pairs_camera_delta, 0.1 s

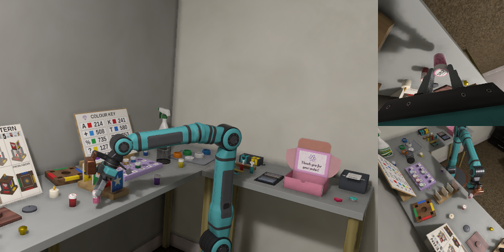R -395 280 1459, -45 89 -3, 45 20 -87, 34. Camera 1609, 7 -98 -19

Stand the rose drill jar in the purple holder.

position x=+33 y=-44 z=+31 rotation rx=-0.2 ry=+4.1 rz=+0.5 grip=-6
